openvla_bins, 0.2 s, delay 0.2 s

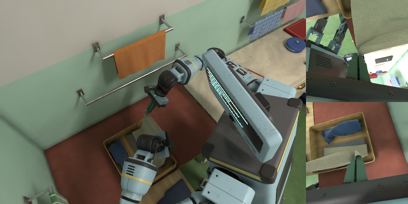R -20 42 1149, -44 72 54, -53 -69 49, 2. L 92 204 1019, 53 20 82, -18 -92 34, 2. Base. Camera 1220, -3 -55 -83

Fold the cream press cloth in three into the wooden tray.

125 130 129 128 128 128 0 125 131 128 127 127 127 0 128 128 128
